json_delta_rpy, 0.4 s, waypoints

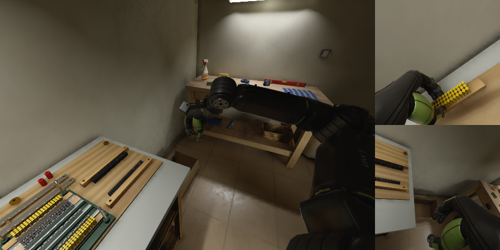R 467 -283 262, -1 0 -100, 100 0 -1, 30, tips 15 24 124, 24 69 125, 6 69 125, -10 40 66, -21 39 59. L 549 644 58, -1 0 -100, -80 -60 0, 16, tips 15 -32 124, 24 -63 125, 6 -63 125, -10 -40 63, -21 -39 56. Base. Camera 101 -43 589, 73 -42 -54, -50 -87 0

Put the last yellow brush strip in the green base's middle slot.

{"right": {"position": {"x": -0.4, "y": 0.0, "z": 0.3}, "rotation": {"roll": 0.0, "pitch": -0.1, "yaw": 0.0}, "thumb": {"thumb_x": 0.5, "thumb_y": 0.5, "thumb_z": -0.1}, "index": {"index_x": 0.0, "index_y": 0.1, "index_z": 0.0}, "middle": {"middle_x": 0.0, "middle_y": 0.1, "middle_z": 0.0}, "ring": {"ring_x": 0.0, "ring_y": 0.0, "ring_z": 0.1}, "little": {"little_x": 0.2, "little_y": 0.0, "little_z": 0.0}}, "left": {"position": {"x": -7.7, "y": -58.4, "z": 57.4}, "rotation": {"roll": 0.1, "pitch": -0.7, "yaw": -0.5}, "grip": 0.01, "thumb": {"thumb_x": 1.7, "thumb_y": -13.8, "thumb_z": -4.2}, "index": {"index_x": -1.1, "index_y": 8.1, "index_z": -1.6}, "middle": {"middle_x": -0.3, "middle_y": 6.9, "middle_z": -2.5}, "ring": {"ring_x": 0.0, "ring_y": 0.0, "ring_z": -4.1}, "little": {"little_x": 0.0, "little_y": -0.6, "little_z": -3.0}}}
